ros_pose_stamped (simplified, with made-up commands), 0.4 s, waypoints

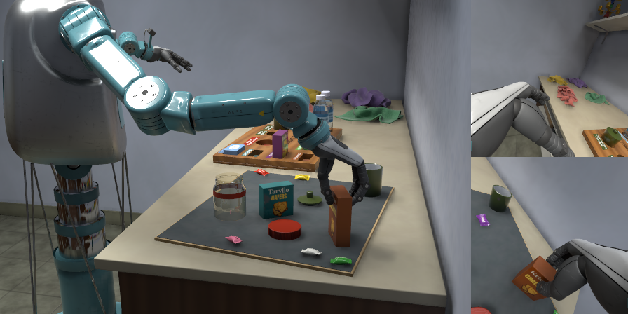R 505 -649 99, 0 0 -100, 97 -25 0, 25, tips 16 26 124, 23 66 125, 6 66 125. L 429 430 247, 71 -41 -57, -50 -86 0, 96, tips 15 12 123, 21 -106 124, 4 -106 125. Base. Camera 4 -1550 484, 29 92 -28, 95 -30 -2
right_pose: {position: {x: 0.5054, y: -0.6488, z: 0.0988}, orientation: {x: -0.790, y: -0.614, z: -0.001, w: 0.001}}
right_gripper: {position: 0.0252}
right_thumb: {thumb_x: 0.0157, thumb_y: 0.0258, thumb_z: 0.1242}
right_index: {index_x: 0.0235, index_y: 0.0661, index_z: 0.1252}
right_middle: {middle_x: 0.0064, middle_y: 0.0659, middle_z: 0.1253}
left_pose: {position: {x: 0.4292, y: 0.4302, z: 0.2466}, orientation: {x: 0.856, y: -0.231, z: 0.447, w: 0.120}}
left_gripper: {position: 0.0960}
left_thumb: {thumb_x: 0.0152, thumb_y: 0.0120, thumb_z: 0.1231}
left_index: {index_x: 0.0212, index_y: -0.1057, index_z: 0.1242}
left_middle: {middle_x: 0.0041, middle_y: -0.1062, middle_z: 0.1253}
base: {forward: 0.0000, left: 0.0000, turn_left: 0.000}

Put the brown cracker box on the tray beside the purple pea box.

right_pose: {position: {x: 0.5057, y: -0.6486, z: 0.1237}, orientation: {x: -0.790, y: -0.614, z: -0.001, w: 0.001}}
right_gripper: {position: 0.0100}
right_thumb: {thumb_x: 0.0164, thumb_y: 0.0352, thumb_z: 0.1223}
right_index: {index_x: 0.0235, index_y: 0.0600, index_z: 0.1241}
right_middle: {middle_x: 0.0063, middle_y: 0.0599, middle_z: 0.1234}
left_pose: {position: {x: 0.4291, y: 0.4303, z: 0.2466}, orientation: {x: 0.856, y: -0.231, z: 0.447, w: 0.120}}
